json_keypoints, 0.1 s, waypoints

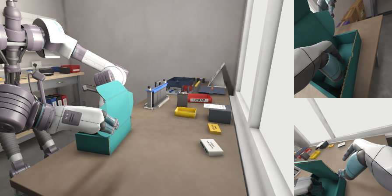R 801 -52 143, -25 79 -56, 95 31 0, 22, tips 20 29 153, 22 90 154, 9 54 93. L 647 91 23, 1 -1 -100, -82 57 -1, 17, tips 21 -33 152, 23 -85 154, 9 -54 88. Base. Camera 1187 -388 364, -53 81 -26, 83 55 0
{"right": {"points": [831.1, -145.9, 210.3, 780.8, -58.1, 142.5, 821.1, -45.1, 142.6], "thumb": [20.4, 29.3, 152.7], "index": [22.0, 89.7, 154.4], "middle": [8.7, 54.5, 92.6]}, "left": {"points": [646.3, 92.1, 142.7, 632.1, 101.8, 22.5, 662.1, 81.0, 22.8], "thumb": [21.4, -32.5, 152.2], "index": [22.7, -84.7, 154.0], "middle": [8.9, -54.2, 87.7]}, "base": [0.0, 0.0, 0.000]}

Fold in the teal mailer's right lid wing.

{"right": {"points": [803.2, -130.3, 219.3, 751.5, -46.8, 146.6, 795.0, -32.5, 146.6], "thumb": [21.4, 25.3, 153.7], "index": [22.0, 90.1, 154.3], "middle": [8.6, 54.9, 92.0]}, "left": {"points": [646.2, 93.3, 128.2, 628.6, 105.3, 8.4, 661.9, 82.5, 8.0], "thumb": [21.1, -29.5, 153.5], "index": [22.7, -86.4, 154.9], "middle": [8.8, -54.1, 87.8]}, "base": [0.2, -0.1, 0.000]}
